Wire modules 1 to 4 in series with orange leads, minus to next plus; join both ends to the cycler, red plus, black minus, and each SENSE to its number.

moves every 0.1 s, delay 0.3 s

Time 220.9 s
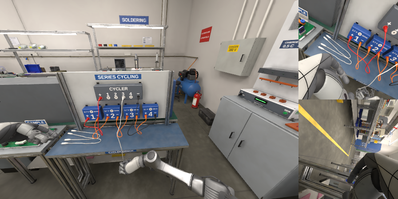C526 R457675356435547560432500426010t517532622i518570624m506547580r489543571e573633297 L408577321580558512547450427011t517468622i518430624m506453580r489456571e355520213

R501465499
R501459500
R500460500500500500500
R500461500
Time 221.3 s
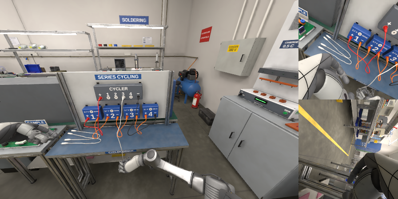C526 R457670356435547560432500427010t517532622i518570624m506547580r489543571e574632298 L408577321581558512547450427011t517468622i518430624m506453580r489456571e355520213

R501463500
R501462501
R499451502t499493502
R501496496501500500500i500497500
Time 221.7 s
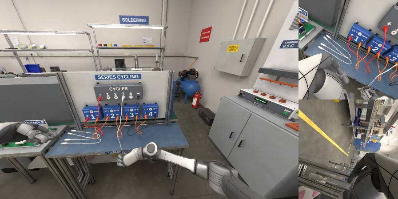C526 R458655355436548560432499427004t518538621i518570624m506547580r489543571e582621307 L408577321581558512547450428011t517468622i518430624m506453580r489456571e356520212

Rt497487504
Rt498488503i500498500
R501498503
Rt499492501
